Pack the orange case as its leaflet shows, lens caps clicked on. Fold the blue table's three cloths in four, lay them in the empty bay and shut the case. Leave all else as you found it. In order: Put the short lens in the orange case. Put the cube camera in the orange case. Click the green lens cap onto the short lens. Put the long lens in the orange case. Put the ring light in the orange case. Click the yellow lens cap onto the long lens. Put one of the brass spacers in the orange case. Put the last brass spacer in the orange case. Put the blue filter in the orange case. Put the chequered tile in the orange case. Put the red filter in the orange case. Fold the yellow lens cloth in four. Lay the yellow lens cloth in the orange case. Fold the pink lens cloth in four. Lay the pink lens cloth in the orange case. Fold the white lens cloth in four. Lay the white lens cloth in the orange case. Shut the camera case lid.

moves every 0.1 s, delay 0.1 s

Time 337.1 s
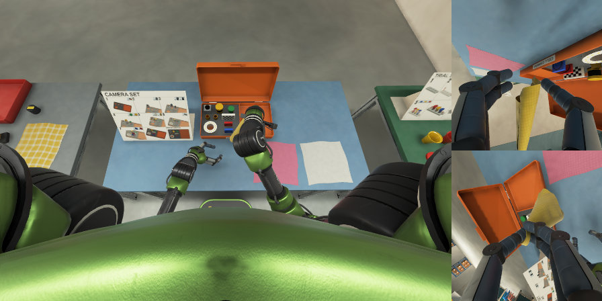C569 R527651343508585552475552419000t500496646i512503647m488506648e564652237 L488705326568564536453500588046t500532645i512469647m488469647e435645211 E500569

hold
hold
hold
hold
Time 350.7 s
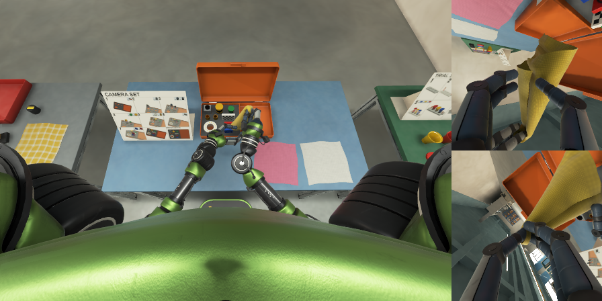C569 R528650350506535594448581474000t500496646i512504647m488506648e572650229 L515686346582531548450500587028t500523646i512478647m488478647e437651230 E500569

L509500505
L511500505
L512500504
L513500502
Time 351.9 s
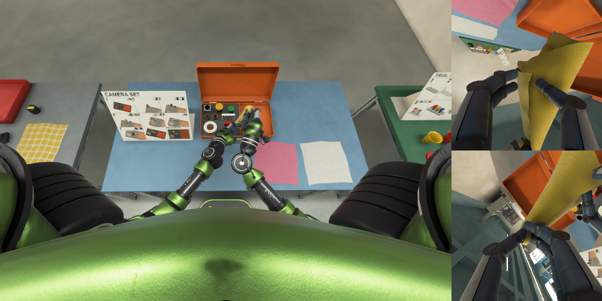C569 R526652346506535594448581473000t500497646i512504647m488506648e571651226 L523687345582531548450500586028t500523646i512478647m488478647e438654233 E500569

hold
hold
hold
hold
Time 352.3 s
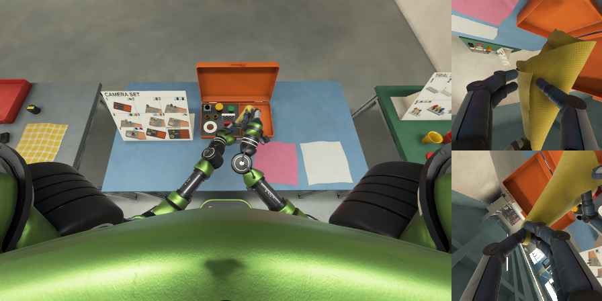C569 R526652346506535594448581473000t500497646i512504647m488506648e571651226 L523687345582531548450500586028t500523646i512478647m488478647e438654233 E500569

hold
hold
hold
hold
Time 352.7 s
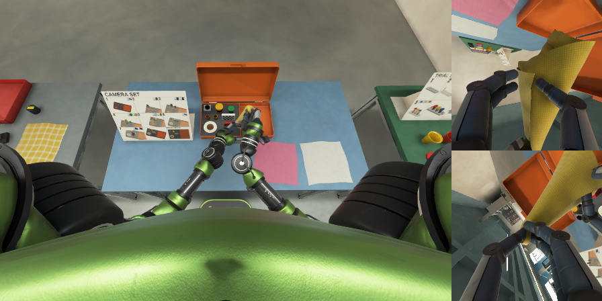C569 R526652346506535594448581473000t500497646i512504647m488506648e571651226 L523687345582531548450500586028t500523646i512478647m488478647e438654233 E500569

hold
hold
hold
hold
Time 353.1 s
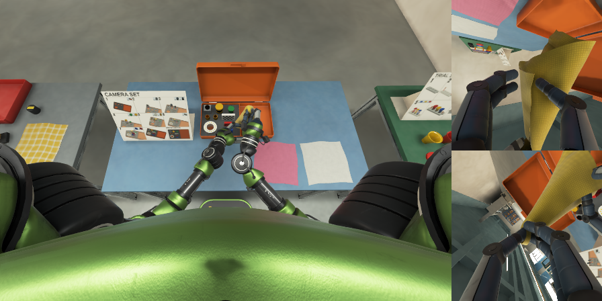C569 R526652346506535594448581473000t500496646i512504647m488506648e571651226 L523687345582531548450500586028t500523646i512478647m488478647e438654233 E500569

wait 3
L500500500t500498499i500502499m500502499
L499500501t500494499i500505499m500505499
Lt500495500i500505500m500505500
L498499501
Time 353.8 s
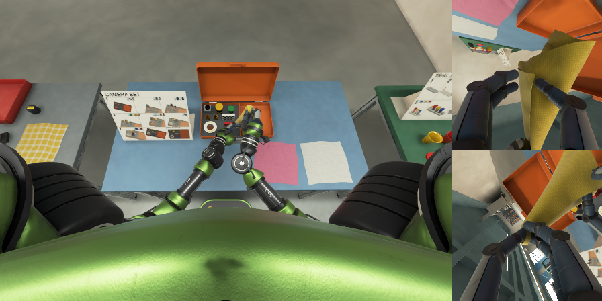C569 R526652346506535594448581473000t500496646i512504647m488506648e571651226 L523687345582531548450500586024t500521645i512480646m488480646e438654234 E500569

L498499501t500496500i500504500m500504500
L498499502t500496500i500505500m500505500
Lt500496500i500505500m500505500
L499499502t500496500i500504500m500504500
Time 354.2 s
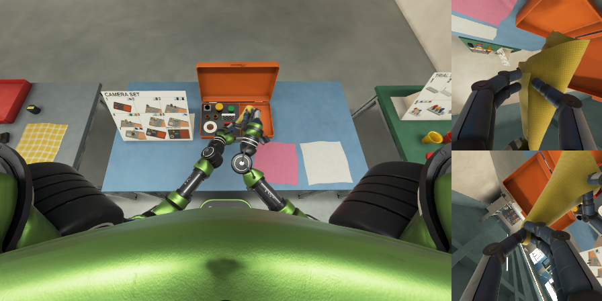C569 R526652346506535594448581473000t500496646i512504647m488506648e571651226 L523687346582531548450500586013t500515645i512485646m488485646e438654234 E500569

L499499501t500496500i500505500m500505500
L498499501t500496500i500505500m500505500
L499500501t500496500i500505500m500505500
L499500500t500496500i500505500m500505500
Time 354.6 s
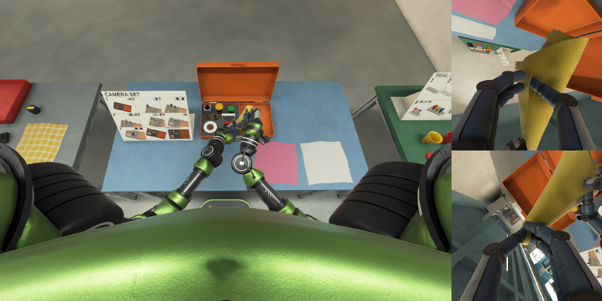C569 R526652346506535594448581473000t500496646i512504647m488506648e571651226 L523687347582531548450500586003t500511645i512490647m488491647e439654234 E500569

Lt500496500i500505500m500505500
Lt500496500i500505500m500505500
Lt500495500i500505500m500506500
Lt500494499
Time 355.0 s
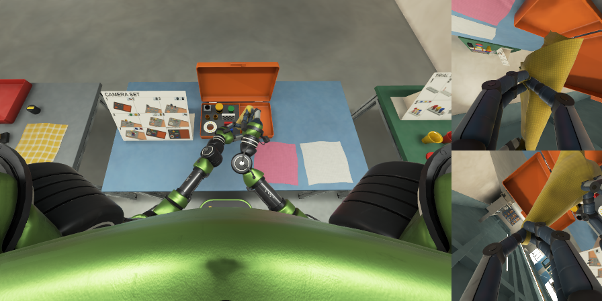C569 R526652346506535594448581473000t500496646i512504647m488506648e571651226 L522687347582531548450500586000t500507646i512495647m488495648e439654234 E500569

Lt500496498i500504498m500505498
Lt500490495i500509496m500509495
Lt500485492i500512494m500513493
Lt500484492i500513494m500514493
